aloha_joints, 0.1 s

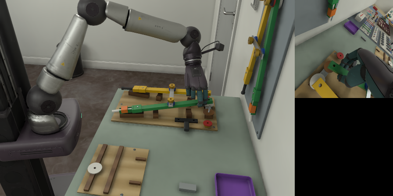R joints -24 38 -26 73 -21 73 107, 617 -28 69, 10 2 -99, -8 -100 -3, 16, tips 15 29 124, 24 61 125, 7 61 125, -10 43 56, -22 41 51. Torso joints 492. Base. Camera 335 -785 593, 9 83 -54, 99 -12 -1
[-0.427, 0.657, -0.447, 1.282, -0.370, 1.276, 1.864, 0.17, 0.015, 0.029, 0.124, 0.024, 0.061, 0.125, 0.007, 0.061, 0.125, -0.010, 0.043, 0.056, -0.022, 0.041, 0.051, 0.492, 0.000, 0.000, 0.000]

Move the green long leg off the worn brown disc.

[-0.453, 0.653, -0.431, 1.297, -0.379, 1.265, 1.843, 0.02, 0.017, 0.055, 0.115, 0.021, 0.050, 0.121, 0.006, 0.050, 0.120, -0.010, 0.042, 0.056, -0.022, 0.041, 0.051, 0.492, 0.000, 0.000, 0.000]
